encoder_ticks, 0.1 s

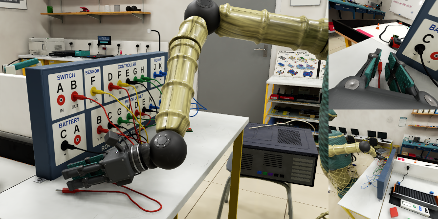R joints 103 -14 55 98 21 74 127, 701 387 897, 88 34 -33, 36 -93 0, 21. Torso joints 635. Camera 224 888 1233, 42 -87 -25, -90 -44 1
3217,1883,2670,3161,2288,2885,3489,21,635

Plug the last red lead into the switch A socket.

3209,1896,2657,3159,2244,2840,3488,21,636
